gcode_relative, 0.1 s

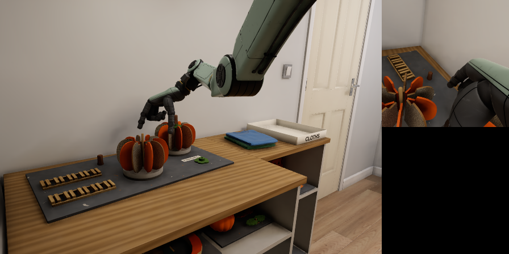R 722 -80 150, -17 32 -93, 84 55 4, 71, tips 20 -4 149, 20 120 150, 8 52 89, -13 49 79. Base. Camera -109 386 386, 77 -59 -24, -60 -80 2

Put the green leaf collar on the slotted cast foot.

G91 G1 X-8.6 Y-11.3 Z-3.0 A-3.7 B-2.6 C0.5 S57.5
M100 (thumb) 0.1 3.5 -0.1
M100 (index) 0.0 -3.1 -0.3
